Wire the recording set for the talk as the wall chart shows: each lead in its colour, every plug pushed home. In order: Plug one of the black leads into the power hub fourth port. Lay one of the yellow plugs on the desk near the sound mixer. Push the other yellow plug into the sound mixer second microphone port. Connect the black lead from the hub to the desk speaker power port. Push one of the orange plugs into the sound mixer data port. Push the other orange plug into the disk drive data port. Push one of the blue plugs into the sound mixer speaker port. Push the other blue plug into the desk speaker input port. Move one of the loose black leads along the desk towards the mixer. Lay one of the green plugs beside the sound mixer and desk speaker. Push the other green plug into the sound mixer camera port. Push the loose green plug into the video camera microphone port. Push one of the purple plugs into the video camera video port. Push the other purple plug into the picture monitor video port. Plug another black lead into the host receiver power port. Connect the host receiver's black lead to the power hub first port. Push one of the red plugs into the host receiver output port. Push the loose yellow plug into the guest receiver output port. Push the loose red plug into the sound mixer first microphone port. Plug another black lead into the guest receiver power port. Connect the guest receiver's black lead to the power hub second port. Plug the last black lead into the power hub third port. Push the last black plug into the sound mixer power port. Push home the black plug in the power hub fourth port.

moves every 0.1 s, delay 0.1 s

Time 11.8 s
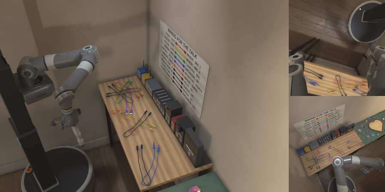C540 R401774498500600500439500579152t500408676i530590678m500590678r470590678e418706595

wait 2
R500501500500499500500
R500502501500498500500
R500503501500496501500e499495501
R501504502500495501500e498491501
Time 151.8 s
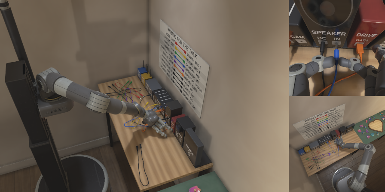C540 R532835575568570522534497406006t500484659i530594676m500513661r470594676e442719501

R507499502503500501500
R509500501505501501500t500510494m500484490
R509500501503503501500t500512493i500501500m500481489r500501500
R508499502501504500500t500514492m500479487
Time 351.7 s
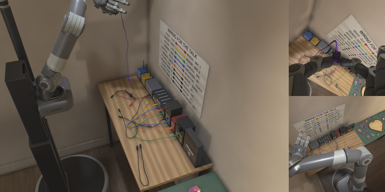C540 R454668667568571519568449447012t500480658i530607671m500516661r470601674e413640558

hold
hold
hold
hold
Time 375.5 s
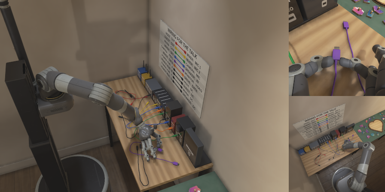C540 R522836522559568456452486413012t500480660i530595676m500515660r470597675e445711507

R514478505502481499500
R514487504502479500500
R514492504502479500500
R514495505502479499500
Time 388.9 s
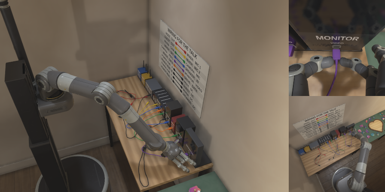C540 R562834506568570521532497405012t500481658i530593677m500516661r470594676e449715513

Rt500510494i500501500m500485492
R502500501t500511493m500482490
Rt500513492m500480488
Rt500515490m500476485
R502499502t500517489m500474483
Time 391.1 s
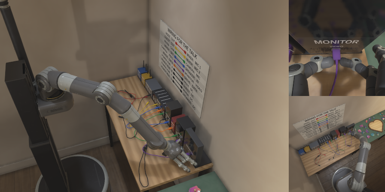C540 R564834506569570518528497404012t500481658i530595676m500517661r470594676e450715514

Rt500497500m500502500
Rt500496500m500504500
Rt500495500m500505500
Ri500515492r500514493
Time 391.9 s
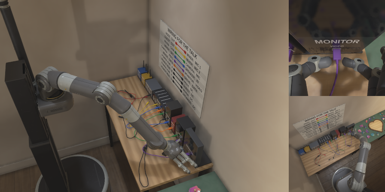C540 R563834506569570518528497404023t500476657i530612667m500522661r470612667e450715514

Ri500508494r500507495
Ri500505496
Rr500502498
hold
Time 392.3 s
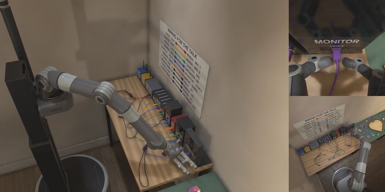C540 R563834506569570518528497404024t500476657i530624657m500522660r470624658e449715514

R499499500
R498494502
R496488503499500500500e495485494
R493486504498500499500r500501500e493481492
R489487506497499499500t500504500m500496500e493480493
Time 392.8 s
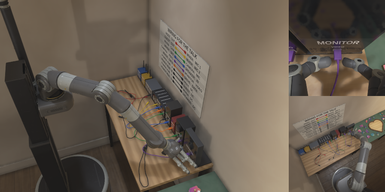C540 R562831507570570517528495404024t500475657i530624657m500522660r470624657e448710512

R483486512495494499500t500505500m500495500
R477483517493487498500
R471481525492480496500t500501500m500498499
R465483531490475495500t500505497i500496504m500490495r500497503
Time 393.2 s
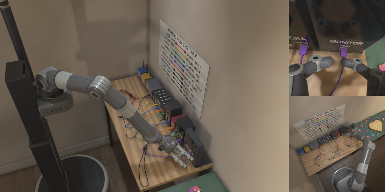C540 R556825512570569518537487408016t500479657i530624657m500518660r470625657e445701510

R463485536490473494500t500500499i500500501m500498499r500499500
R462486539492472494500t500505497i500496504m500490496r500497502
R462488540493471494500t500500502i500501498m500504503r500502498
R463491541494470493500
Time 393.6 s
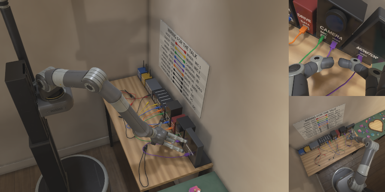C540 R540818527566567535567470432008t500482656i530623659m500512657r470622659e440689509

R463493542496470493500i500504496
R463494543498470494500
R464494544498469494500i500505496
R464496546499469494500i500505496
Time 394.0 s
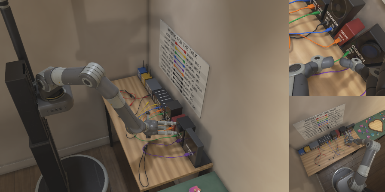C540 R523814546553564556585457469011t500482658i530620661m500516660r470625656e438683511

R465497547500469496500
R466498547500469497500e510502515
R466499547501469497500
R467500548501469498500
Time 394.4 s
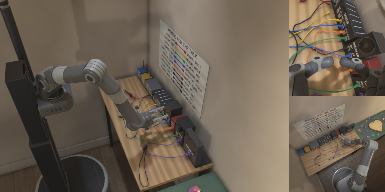C540 R507812567528562574586449510012t500482658i530624658m500516660r470625656e441682516

R467501549501469499500
R468502550500469500500
R468503550499468501500e516510538
R469503550499469502500
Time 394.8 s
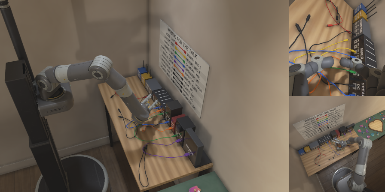C540 R490812591489561579568446551012t500482658i530623658m500516660r470625656e449685533

R470504551498469502500
R471505551497469502500
R471506551496470502500e510515554
R471506551495470502500e507518555
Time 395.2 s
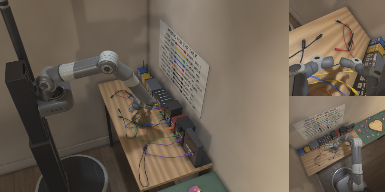C540 R476814613454562563538450578012t500482658i530623658m500516660r470625656e454691555

R472507551494470501500
R472508551494471501500
R472509551492471500500
R472510550491471499500e486526565
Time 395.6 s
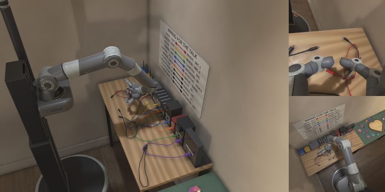C540 R464817632432565535505456590012t500482658i530623658m500516660r470625656e454698576

R472511549491472497500e482529563
R474513547491472496500
R475514543491473495500
R476515539491475495500
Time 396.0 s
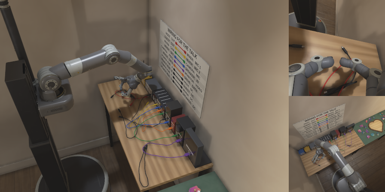C540 R452822652428569494463470588012t500482658i530623658m500516660r470625656e446711605

R479514532493479495500
R482515525494484495500
R485517517495491495500
R488518510497497496500
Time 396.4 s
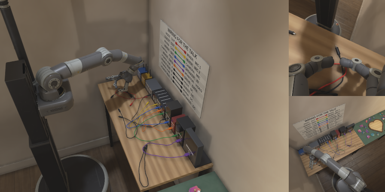C540 R443828666441572463434483574012t500482658i530623658m500516660r470625656e431729625

R494511505
R498503502500500499500
R500500500
hold
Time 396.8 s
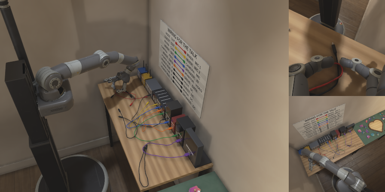C540 R440833669445573459432488572012t500482658i530623658m500516660r470625656e427734629

hold
hold
hold
hold
R493506493498495502500
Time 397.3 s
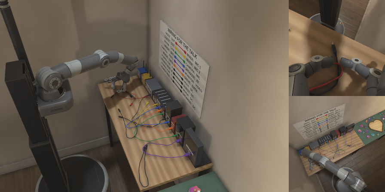C540 R440833669445573459432488572012t500482658i530623658m500516660r470625656e427734629

R487512487497490504500
R486516488497490504500
R490516491498493503500
R494515494499496502500
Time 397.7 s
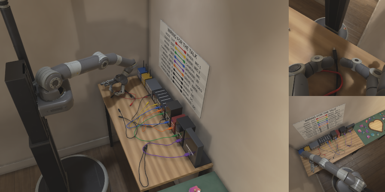C540 R434840664447568449423487563012t500482658i530623658m500516660r470625656e423740630

R498511498
R500506499
R500503499
hold
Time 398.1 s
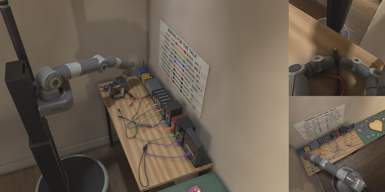C540 R434843663447567449423487562011t500482658i530623658m500516660r470625656e422744630

Rt500499500
Rt500503500m500496500
Rt500504500m500495500
Rm500495500
Rt500504501m500495500
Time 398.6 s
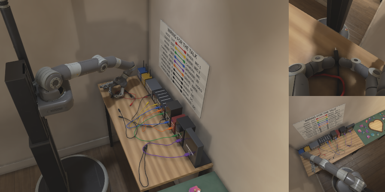C540 R434843663447568449423487562007t500484657i530623658m500514660r470625656e422744630

Rt500501499i500501499m500495497r500499501
R499501500t500507495i500498502m500485491r500493506
Rt500513491i500494505m500477484
Rt500515490i500491507m500475482r500493506
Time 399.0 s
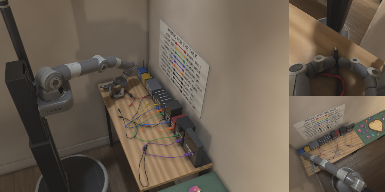C540 R434843663447568449423487562005t500484658i530622660m500512660r470623659e422744630

Rt500517489i500491507m500474482r500492506
Ri500494504r500492506
Ri500497502r500492506
Rr500492506
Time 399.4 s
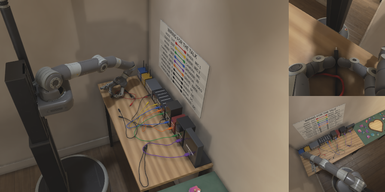C540 R434843664447568449423486562004t500484658i530609670m500512660r470619661e422744630

hold
R500500499
R501493499499504500500
R502485499499510500500t500518488i500502498r500492506
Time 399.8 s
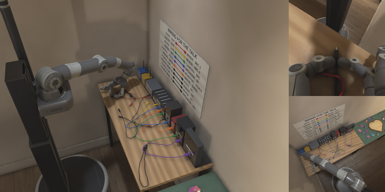C540 R434843664447568449423485562004t500484659i530606672m500512660r470618663e422744630

R505479501500518501500r500492505
R507477503500525503500t500516489m500477485r500492505
R507480504500529503500t500518488m500474483r500492505
R507485503500530503500r500492505
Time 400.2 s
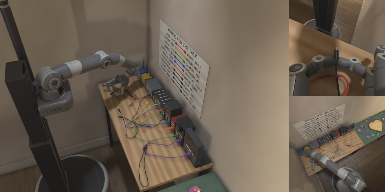C540 R436834665432566468446484583004t500484659i530602674m500512660r470606671e433729623

R507488502500531504500r500493504e525472472
R507489502500531504500
R507489502500531504500
R507490503500531503500e518469469
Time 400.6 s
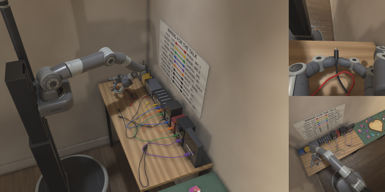C540 R438828667422562502490483598004t500485659i530602674m500512661r470599675e442717612

R507491504501531503500
R508491504501531504500t500518488m500472481r500499500
R508492504501531505500
R508493505501531504500r500498500
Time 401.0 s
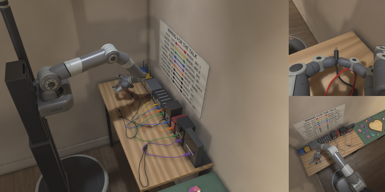C540 R442824670428558539536484592004t500485659i530602674m500511661r470597675e448705599

R508494506502531504500t500519487r500497501
R509494507502531504500
R510495508502531504500e509488466
R510496508503530504500e510495465
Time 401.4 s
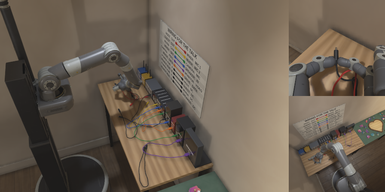C540 R446822674451553569575486565004t500485659i530602674m500511661r470595676e451698586

R509497507503527503500e509500468
R509498507502524502500
R508499507502521502500
R506500506502518501500
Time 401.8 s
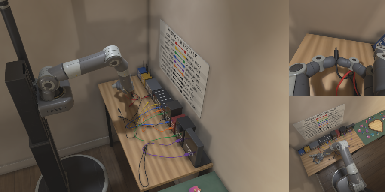C540 R450820677476549584593488534004t500485659i530602674m500511661r470594676e454698577

R506500505501515500500
R505500505501513501500
R505500505501512501500t500518488i500506496m500474482
R505500506501512500500t500516490m500476485r500499500
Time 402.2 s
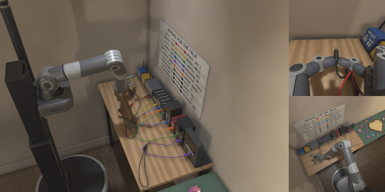C540 R453820680495547588599489511004t500485659i530602674m500511661r470594676e456701571

R506501505501512500500t500513492i500505497m500481488r500497501
R505501505500512500500t500511493m500484490r500498501
R505501506500513500500m500485491
R506501507500513500500t500512492m500482489r500501500
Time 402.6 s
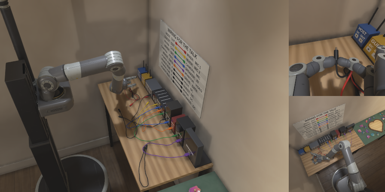C540 R456821682511547588599490493004t500485660i530603673m500511661r470592677e456702573

R506502507500513499500t500514491i500503498m500480487
R507501507500514499500t500516490i500503498m500477485r500502499
R508502507499515500500t500517489m500475483
R508502507499515500500t500519488m500473481
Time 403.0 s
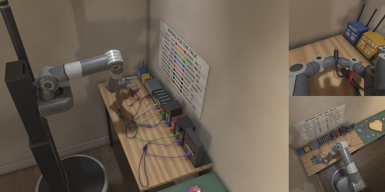C540 R459821685528547584596490473004t500485659i530605672m500511661r470593677e455704579

R508503508499515499500t500519487m500472480e494505524
R508503509498516499500e493505526
R508503509497517500500m500471479
R509503509497517500500
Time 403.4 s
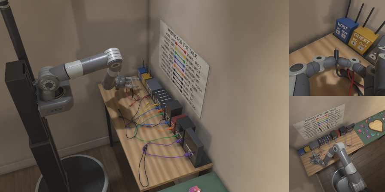C540 R463823688547548574587489452003t500485660i530605672m500511662r470594676e453706588

R510504510497517500500
R510505510496517500500
R510504510496518500500
R511504510495519500500
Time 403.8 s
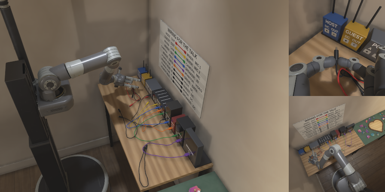C540 R468825692563552558573486433003t500485660i530605672m500511662r470594676e449709598

R511505511494519501500
R511505512494519502500
R512505511494519502500
R512506511494519503500
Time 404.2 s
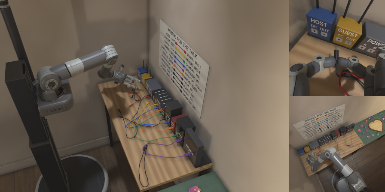C540 R473828695575557533552481416003t500485660i530605672m500511662r470594676e443714611

R514508512494517504500
R515509511494513504500
R514509509495508504500
R511508506496504503500
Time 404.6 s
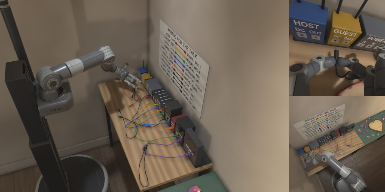C540 R479832700577564509531475408003t500485660i530605672m500511662r470594676e435721621

R507505503498502501500
Rt500518487m500473481r500499500
Rt500515490i500501499m500478485r500497501
Rt500512493m500483490r500495502
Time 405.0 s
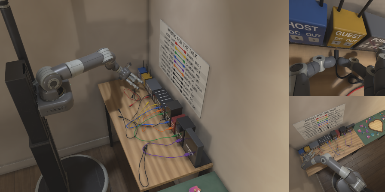C540 R482834701575566503528472408003t500485660i530605672m500511662r470594676e433726623

Rt500511493m500484491r500498501
Ri500505497r500501500
R502500500500499500500
R506501501500497501500
